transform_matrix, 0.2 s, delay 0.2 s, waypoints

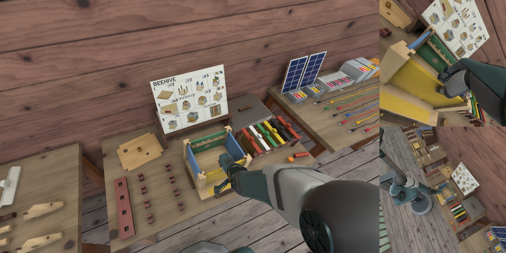R 221 475 164, 17 7 -98, 15 98 10, 3, tips 15 38 124, 26 54 125, 5 58 126. Base. Head 70 53. Camera -34 243 873, 21 57 -80, 94 -35 0
matrix: -0.973 0.154 0.172 0.221 0.168 0.983 0.070 0.475 -0.158 0.097 -0.983 0.164; gripper: 0.003; thumb: 0.015 0.038 0.124; index: 0.026 0.054 0.125; middle: 0.005 0.058 0.126
base: 0.000 0.000 0.000
head: 1.217 0.919

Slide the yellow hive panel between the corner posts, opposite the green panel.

matrix: -0.974 0.159 0.158 0.221 0.171 0.983 0.066 0.474 -0.145 0.091 -0.985 0.163; gripper: 0.008; thumb: 0.015 0.034 0.124; index: 0.027 0.057 0.125; middle: 0.005 0.062 0.126
